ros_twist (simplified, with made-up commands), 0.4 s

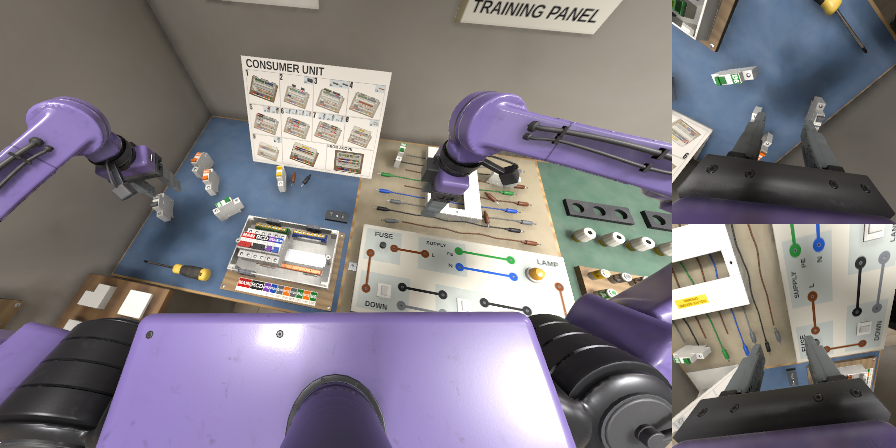R 385 -214 184, 0 1 -100, -98 20 0, 57. L 442 430 157, 13 3 -99, -28 96 0, 51. Base. Head 0 64. Camera 112 0 619, 44 0 -90, -1 -100 0

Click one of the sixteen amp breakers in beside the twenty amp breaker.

right_twist: {linear: {x: 0.028, y: -0.138, z: 0.013}, angular: {x: -0.02, y: 0.02, z: 0.00}}
right_gripper: {position: 0.057}
left_twist: {linear: {x: 0.019, y: 0.075, z: -0.018}, angular: {x: 0.04, y: -0.07, z: 1.46}}
left_gripper: {position: 0.055}
cmd_vel: {linear: {x: 0.000, y: 0.000}, angular: {z: 0.000}}
head: {pan: 0.00, tilt: 0.00}
